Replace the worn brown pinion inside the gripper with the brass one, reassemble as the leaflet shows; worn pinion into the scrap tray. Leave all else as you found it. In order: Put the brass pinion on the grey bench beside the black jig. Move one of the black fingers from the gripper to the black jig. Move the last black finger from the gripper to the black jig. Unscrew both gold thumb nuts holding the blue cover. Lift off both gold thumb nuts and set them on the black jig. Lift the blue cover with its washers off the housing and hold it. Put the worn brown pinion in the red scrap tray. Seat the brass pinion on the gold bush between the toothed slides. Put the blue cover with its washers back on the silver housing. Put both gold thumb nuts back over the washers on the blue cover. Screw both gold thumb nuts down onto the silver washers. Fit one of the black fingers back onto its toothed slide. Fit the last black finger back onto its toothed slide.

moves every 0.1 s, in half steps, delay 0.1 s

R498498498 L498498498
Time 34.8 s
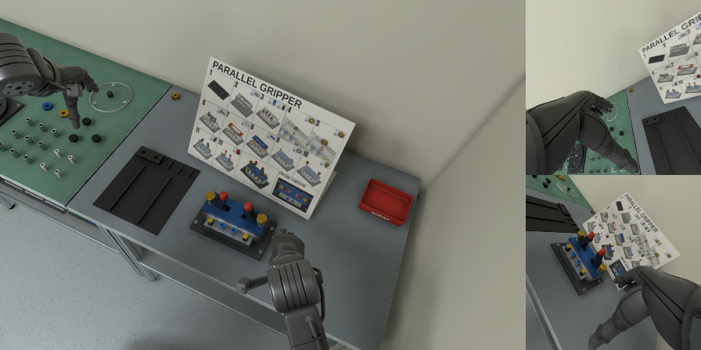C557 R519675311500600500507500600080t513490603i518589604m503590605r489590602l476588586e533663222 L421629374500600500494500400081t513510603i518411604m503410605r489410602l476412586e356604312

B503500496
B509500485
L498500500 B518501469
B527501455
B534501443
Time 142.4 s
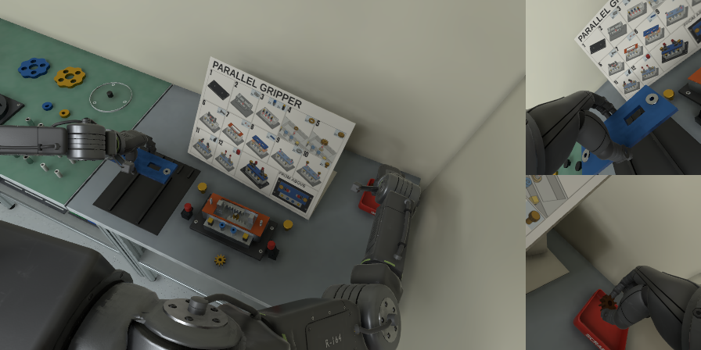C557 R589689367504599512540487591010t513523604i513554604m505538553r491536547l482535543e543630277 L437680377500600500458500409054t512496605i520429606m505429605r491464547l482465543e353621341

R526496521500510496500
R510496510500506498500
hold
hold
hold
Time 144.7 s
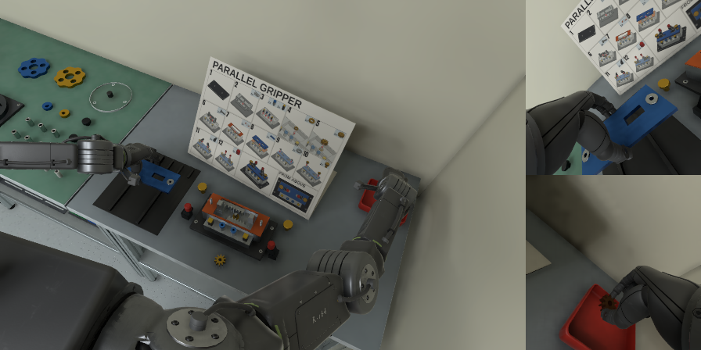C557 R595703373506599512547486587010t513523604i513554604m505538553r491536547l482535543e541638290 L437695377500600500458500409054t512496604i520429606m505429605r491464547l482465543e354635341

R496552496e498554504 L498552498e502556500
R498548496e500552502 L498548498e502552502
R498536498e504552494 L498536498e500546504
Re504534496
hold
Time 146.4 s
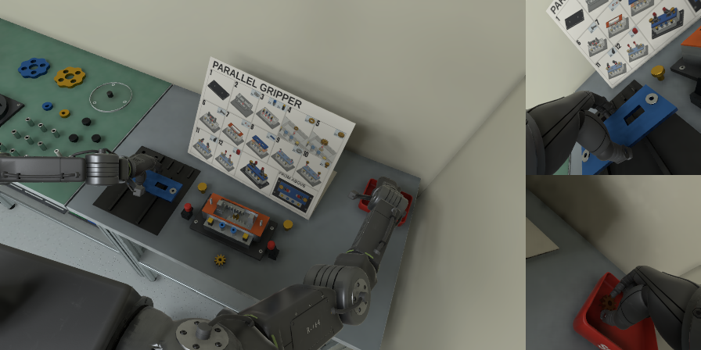C557 R595712372506599512548486587014t512521604i512557605m505538553r491536547l482535543e541650288 L437704377500600500458500409054t512496604i520429606m505429605r491464547l482465543e353645342

hold
Ri500502500m500499504r500499503l500499503
R496488496i500502500m500500505e498490504 L498490498e502490502
R498474496m500500505r500499506l501498505e498474504 L498474498e502476502
R498454496m500500505r500499503l500500503e500458502 L498456498e502460502
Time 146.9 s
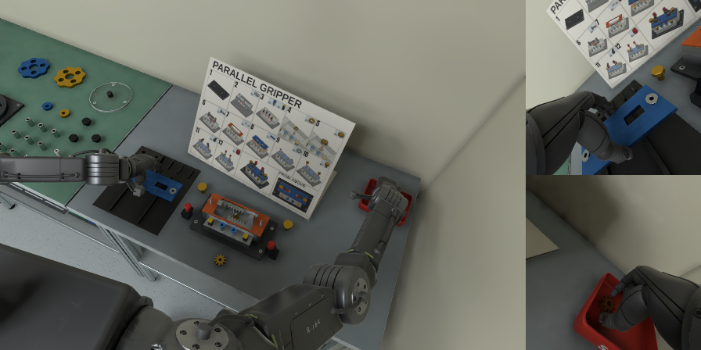C557 R595712373506599512547486587019t512517604i512561605m505537556r491535549l481534545e541649288 L437704377500600500458500409054t512496604i520429606m505429605r491464547l482465543e353645342

R498438496m500499504r500500502l500500502e502448498 L498438498e502448502
R496430496m500499503r500500502l500500501e502444498 L500432498e500442502
R496430498l501499502e500442500 L500432498e502440502
R496434498m500500501e500440502 L500436498e502440502
R496440498t500499500r500500502e498440506 L498440498e502442502
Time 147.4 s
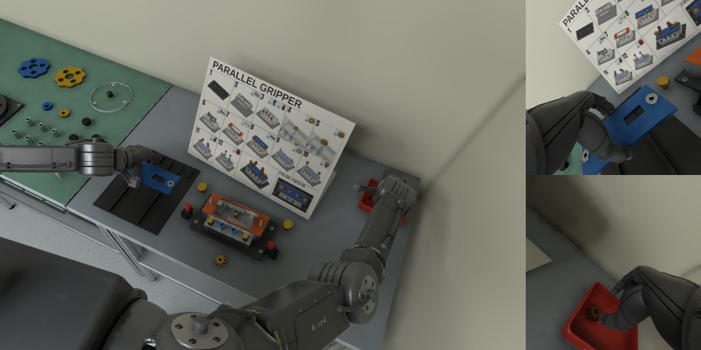C557 R595701372507599512548486587019t512517604i512562605m505536562r491534554l482533549e542640287 L437693377500600500458500409054t512496604i520429606m505429605r491464547l482465543e353635342

R498440498e498440506 L498440498e502442502
R496442498e498442506 L498442498e502442502
R496450498e496442512 L498450498e504446500
R496466496e494452514 Le504460500
Re494470514
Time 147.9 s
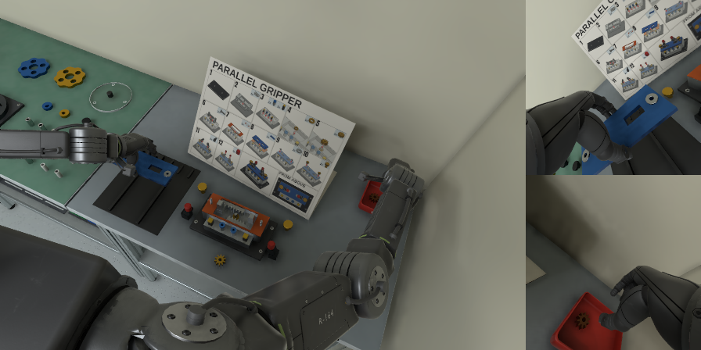C557 R595690373506599512548486587020t512516604i512562605m505536562r491534555l482533550e542629287 L437682377500600500458500409054t512496604i520429606m505429605r491464547l482465543e353624342

R498492498
hold
hold
hold
hold
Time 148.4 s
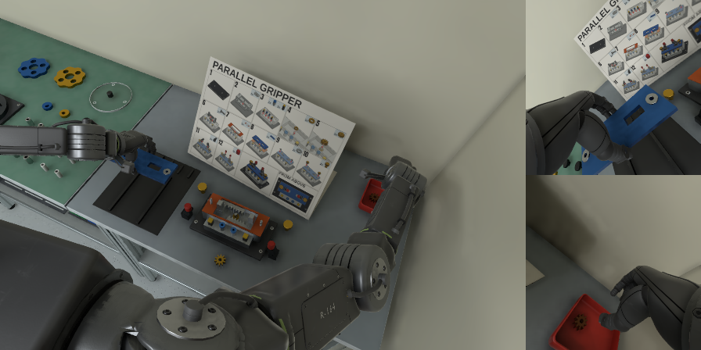C557 R595688373506599512548486587020t512516604i512562605m505536562r491534555l482533550e541625288 L437680377500600500458500409054t512496604i520429606m505429605r491464547l482465543e353621342

R488496490500498500500 L498496498
R476496479498496500500
R453498463496490500500
R429498444494486502500
R408498430492480504500
R392498419492478504500
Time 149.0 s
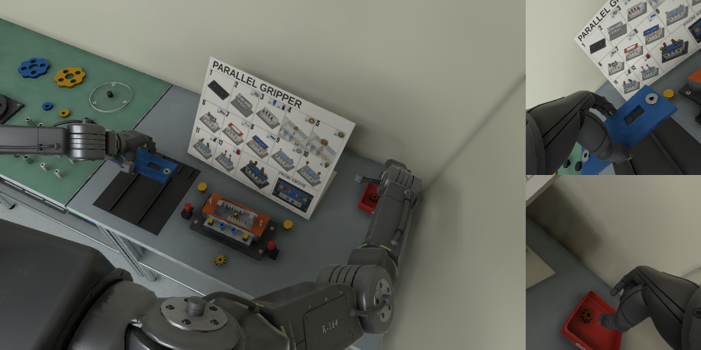C557 R590688368506599511544488589020t512516604i512562605m505536562r491534555l482533550e543630279 L437680378500600500458500409054t512496604i520429606m505429605r491464547l482465543e353621342

R384498413490476504500
R382498413490474506500
R380500413488474506500
R378500415488474506500t500498500i500503500
R376500421490474506500
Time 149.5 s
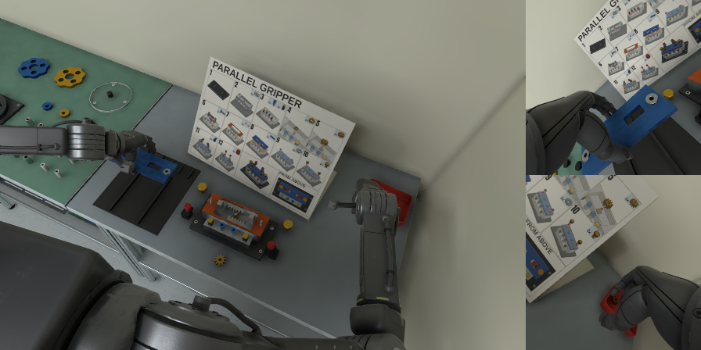C557 R569688352504600505530494595020t512516604i512562605m505536562r491534555l482533550e545633255 L437680377500600500458500409054t512496604i520429606m505429605r491464547l482465543e353621342

R374500427492474506500
R370502435494476504500
R363504443496476504500
R361504451498478502500 Lt503473497m500514497
R359504457498478502500
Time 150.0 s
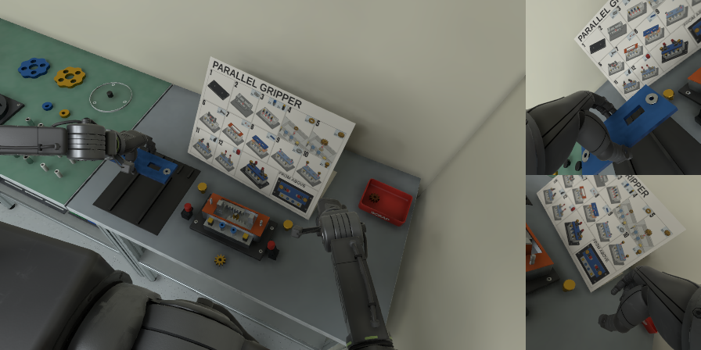C557 R544688339501600501514499599023t512515604i512565605m505536562r491534555l482533550e545632241 L437680377500600500458500409054t512496604i520429606m505429605r491464547l482465543e353621342

R359504459498478502500
R359504461498478502500
R359504463500478502500
R361506465500480500500
R361514467500480500500
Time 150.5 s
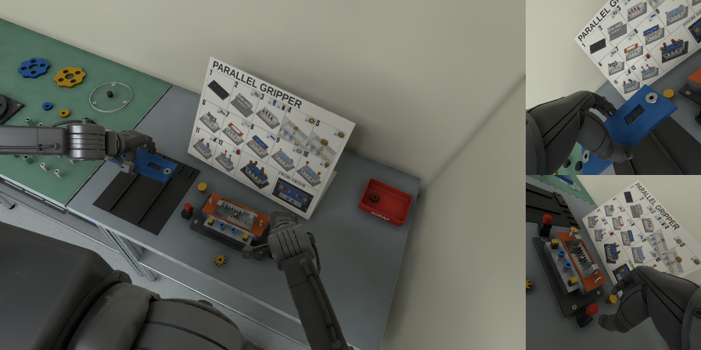C557 R517689331501600500499500600023t512515604i512565605m505536562r491534555l482533550e538637236 L437680377500600500458500409054t514496605i520429606m505429605r491464547l482465543e354621342

R367524471500480500500 Lt500472497
R380544479500484502500
R400560488500486502500
R428560494
R452546497
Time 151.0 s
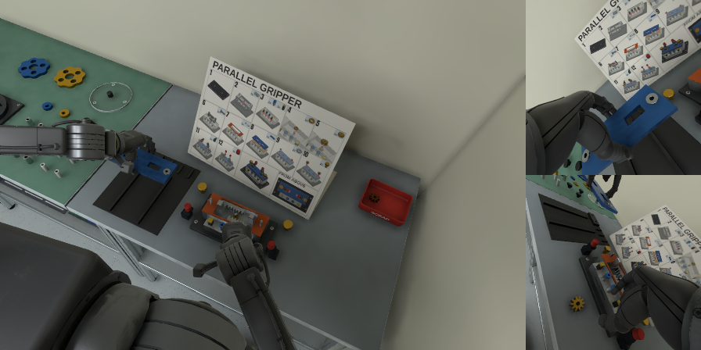C557 R492696326501600500487500599023t512515604i512565605m505536562r491534555l482533550e526645235 L437680377500600500458500409054t513496605i520429606m505429605r491464547l482465543e354621342

R474528499
R488512498500498500500
R496504498
R498500498
hold
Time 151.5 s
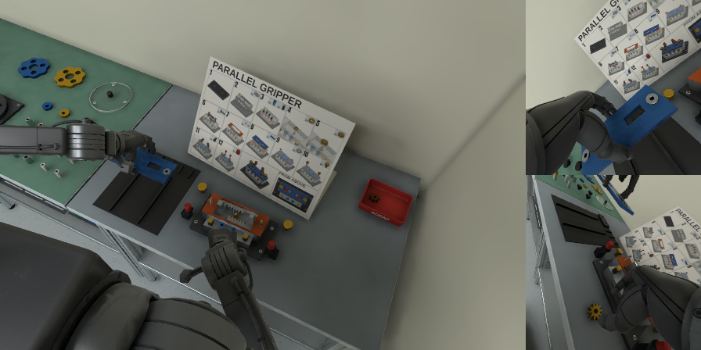C557 R486702326501600500485500599023t512515604i512565605m505536562r491534555l482533550e521648235 L437680377500600500458500409054t513496605i520429606m505429605r491464547l482465543e354621342

hold
hold
hold
R504500498
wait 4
R500508498t500501500i500498500
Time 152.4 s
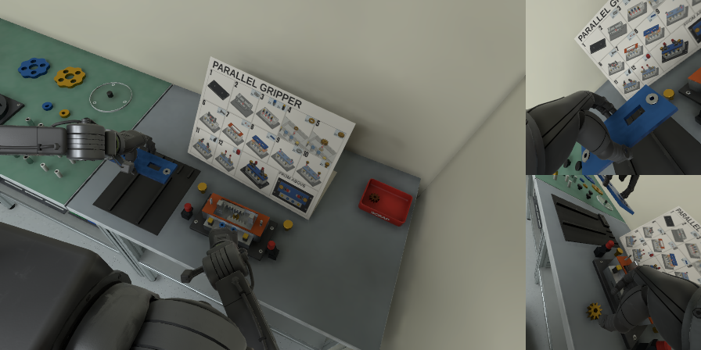C557 R487702326501600500485500599023t512515604i512565605m505536562r491534555l482533550e521648235 L437680377500600500458500409054t513496605i520429606m505429605r491464547l482465543e354621342

R500520498500498500500t501505500i501496500
R500536498502494500500t500501500i500498500
R500546496502492500500t501505500i501496500
R500546496t500499500i500501500
R500540496500496500500
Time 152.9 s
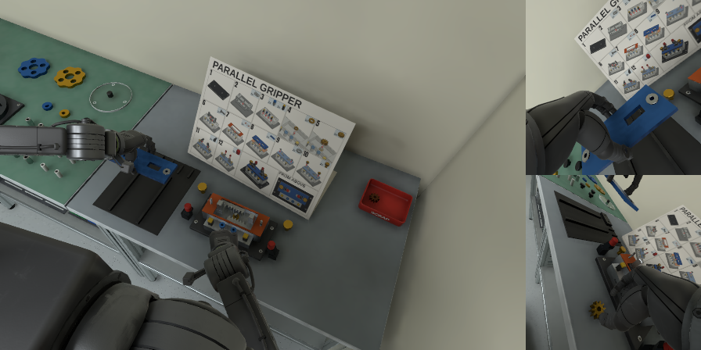C557 R487707326501600500482500598019t512517604i513562605m505536562r491534555l482533550e521648236 L437680377500600500458500409054t513496605i520429606m505429605r491464547l482465543e354621342

R500530498
R500522498t500502500i499498500
R500516498t500504500i499496500
Ri500496500
Rt500504500i500495500
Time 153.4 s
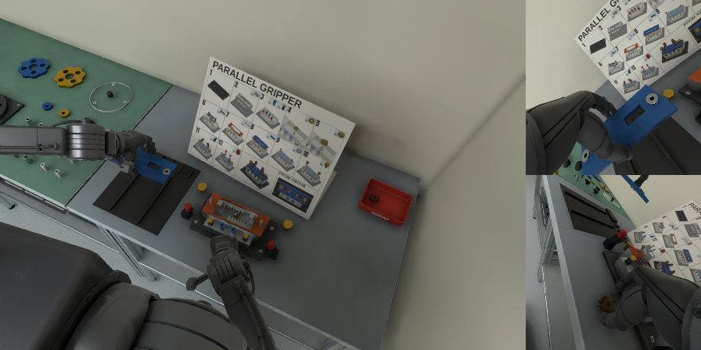C557 R487713326501600500481500598017t512519604i512561605m505536562r491534555l482533550e520649237 L437680377500600500458500409054t513496605i520429606m505429605r491464547l482465543e354621342

Rt500503500i500495500
Rt500503500i500495500
Rt500502500i500497500
Rt501508498i502492498m500500499r500500499l500500499
Rt501514496i502486495m500500497r500500497l501500498
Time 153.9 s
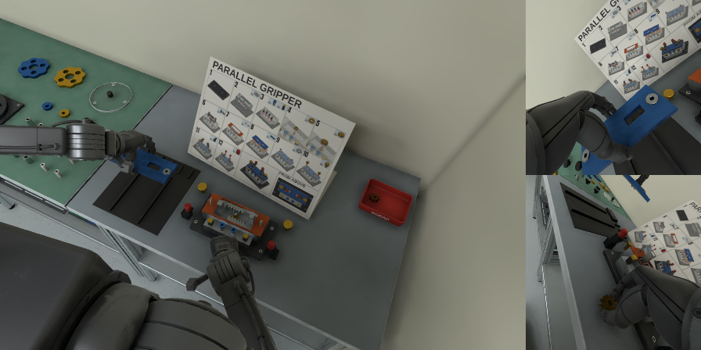C557 R487714326501600500481500598012t513521604i512557606m505536562r491534555l482533550e520649237 L437680377500600500458500409054t513496605i520429606m505429605r491464547l482465543e354621342

R500498498t501515496i502485495
R500488498t501516495i502485495m500500497l501500498
R500474498m500500497r500500498l501500498
R500458498500496500500r500500498
R500442502500490500500t501515496m500500497r500500498l500500498
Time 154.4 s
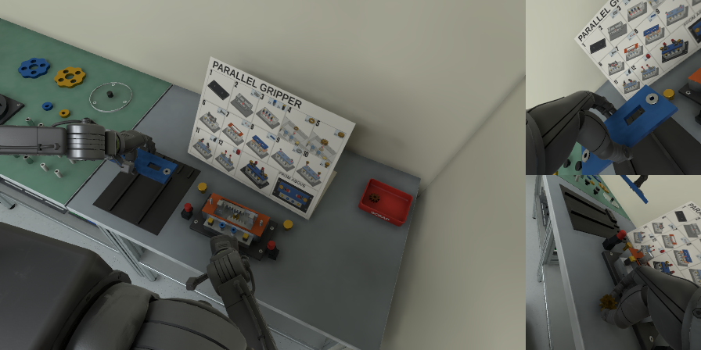C557 R487711326501600500480500598010t513523604i513555605m506537557r492534552l483533547e521648236 L437680377500600500458500409054t513496605i520429606m505429605r491464547l482465543e354621342

R504418508500476500500
R506402516500460502500m500500497r500500498l500500498
R513402532500442502500t502517495i503484495r500500498
R519416552500428502500m500501498r500501498l500501499
R528444573498418500500l500501499
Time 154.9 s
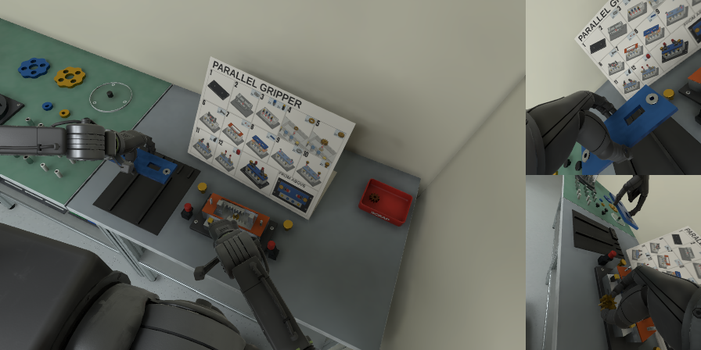C557 R488696329500600500459500591010t513523604i513555605m506537554r492534549l482533544e532643242 L437680377500600500458500409054t513496605i520429606m505429605r491464547l482465543e354621342

R534468589498416500500r500501499
R538484597500418500500
R536490597500424502500
R528498581502438504500 Li500513498
R519508556502456502500r500501499l500501499
